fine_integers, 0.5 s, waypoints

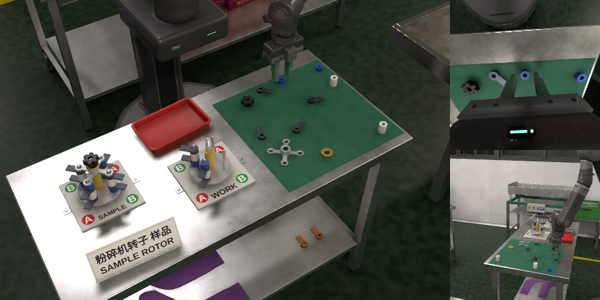R 436 138 745, -1 -1 -100, -1 100 0, 36. Base. Camera 1450 -664 1802, -59 35 -73, 54 84 -3
43614,13771,74461,149,-31362,78,3552,0,0,0

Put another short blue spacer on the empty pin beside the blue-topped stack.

43636,13720,72742,146,-31367,75,3552,1,1,0
